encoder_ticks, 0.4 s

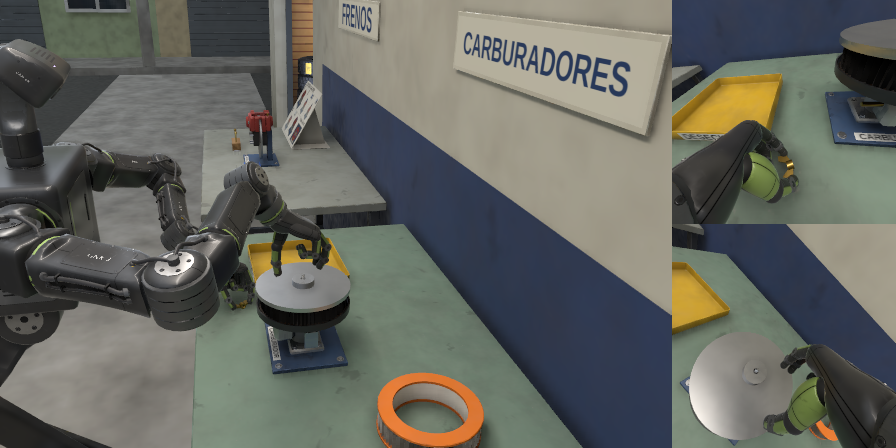R joints 90 38 -79 109 -117 80 -123, 512 -91 222, 0 0 -100, 97 25 0, 72, tips 15 3 124, 24 90 125, 6 90 125, -10 40 66, -21 39 60. L joints 61 55 -100 132 8 -72 131, 401 137 15, 19 -43 -88, -90 -43 1, 17, tips 16 -24 124, 16 -70 125, 7 -44 64, -10 -41 57, -22 -41 52. Torso joints 379. Base. Camera 357 -1095 747, 21 90 -39, 98 -22 1
3076,2480,1150,3289,716,2955,646,72,15,3,124,24,90,125,6,90,125,-10,40,66,-21,39,60,2742,2669,906,3552,2137,1232,3539,17,16,-24,124,16,-70,125,7,-44,64,-10,-41,57,-22,-41,52,379,0,0,2048

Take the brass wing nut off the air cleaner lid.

3076,2480,1150,3288,717,2955,646,72,15,3,124,24,90,125,6,90,125,-10,41,66,-21,39,60,2777,2640,910,3561,2199,1167,3488,0,16,-35,121,17,-60,123,7,-45,63,-10,-42,56,-22,-41,51,379,0,0,2048
